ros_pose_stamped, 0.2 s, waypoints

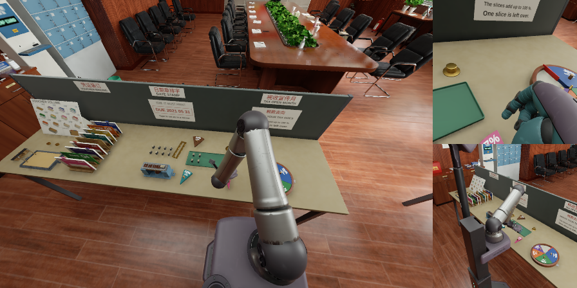R 473 162 921, 33 21 -92, 66 -75 7, 24, tips 15 19 125, 15 74 125, 6 43 74, -10 40 66, -22 40 59. Base. Head 8 51. Camera 18 166 1756, 62 9 -78, 14 -99 0
pose: {position: {x: 0.4730, y: 0.1621, z: 0.9208}, orientation: {x: -0.914, y: -0.352, z: -0.197, w: 0.039}}
gripper: {position: 0.0243}
thumb: {thumb_x: 0.0152, thumb_y: 0.0194, thumb_z: 0.1245}
index: {index_x: 0.0151, index_y: 0.0741, index_z: 0.1254}
middle: {middle_x: 0.0065, middle_y: 0.0433, middle_z: 0.0741}
ring: {ring_x: -0.0098, ring_y: 0.0404, ring_z: 0.0661}
little: {little_x: -0.0215, little_y: 0.0395, little_z: 0.0592}
base: {forward: 0.0000, left: 0.0000, turn_left: 0.000}
head: {pan: 0.139, tilt: 0.890}

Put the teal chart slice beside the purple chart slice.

pose: {position: {x: 0.4587, y: 0.2337, z: 0.9176}, orientation: {x: -0.917, y: -0.345, z: -0.195, w: 0.031}}
gripper: {position: 0.0245}
thumb: {thumb_x: 0.0149, thumb_y: 0.0193, thumb_z: 0.1245}
index: {index_x: 0.0150, index_y: 0.0738, index_z: 0.1254}
middle: {middle_x: 0.0065, middle_y: 0.0434, middle_z: 0.0740}
ring: {ring_x: -0.0098, ring_y: 0.0402, ring_z: 0.0657}
little: {little_x: -0.0213, little_y: 0.0395, little_z: 0.0590}
base: {forward: 0.0001, left: 0.0001, turn_left: 0.000}
head: {pan: 0.137, tilt: 0.890}
